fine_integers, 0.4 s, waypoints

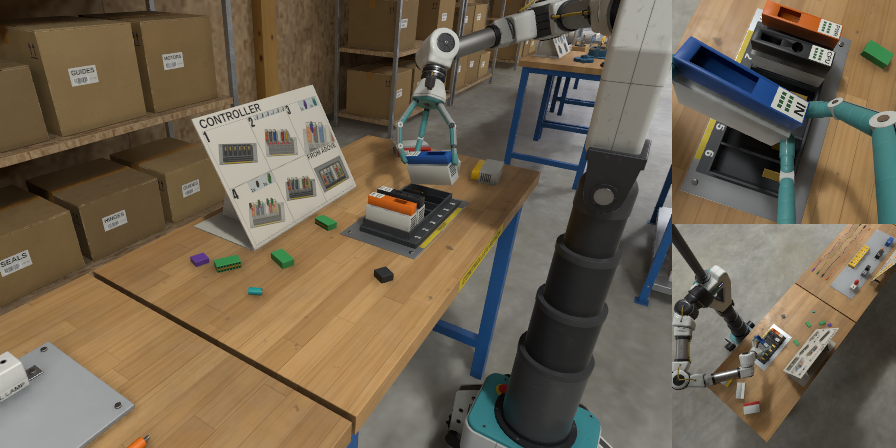R 416 -41 993, -11 55 -83, 97 -12 -21, 87, tips 0 -105 195, 17 14 200, -17 14 200. Base. Camera -15 967 1398, 48 -74 -48, -83 -55 2
41573,-4087,99258,-19947,-16591,-3718,8740,0,-10528,19479,1724,1447,19980,-1747,1419,19996,0,0,0

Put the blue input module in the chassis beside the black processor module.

44038,1132,97079,-17653,-17341,-7803,7246,0,-7642,20352,1358,-622,19529,-1367,-722,19527,-5,0,0
